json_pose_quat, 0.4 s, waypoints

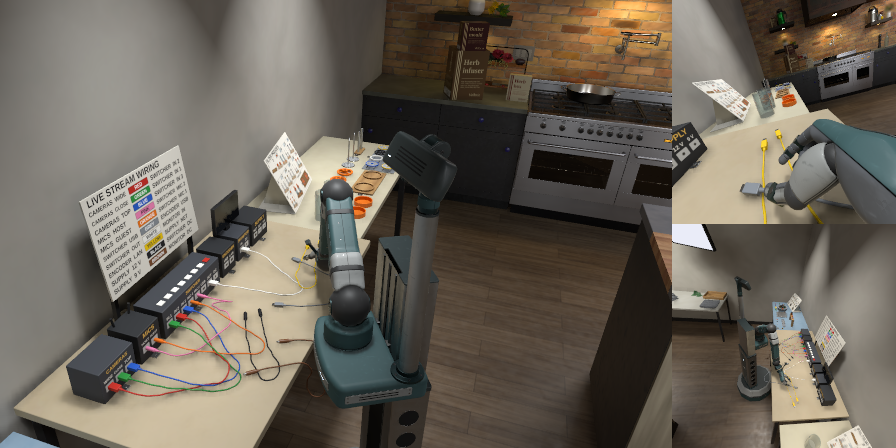R 58 -626 909, 52 -65 -56, -78 -63 0, 18, tips 15 23 124, 15 70 125, 6 44 74. Base. Camera 386 1175 2043, -20 -86 -48, -98 22 3
{"arm": {"position": [0.058, -0.626, 0.909], "rotation": [0.204, 0.796, -0.382, 0.424], "gripper": 0.018, "thumb": [0.015, 0.023, 0.124], "index": [0.015, 0.070, 0.125], "middle": [0.006, 0.044, 0.074]}, "base": [0.000, 0.000, 0.000]}

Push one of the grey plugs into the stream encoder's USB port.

{"arm": {"position": [0.074, -0.646, 0.894], "rotation": [0.204, 0.795, -0.372, 0.434], "gripper": 0.019}}
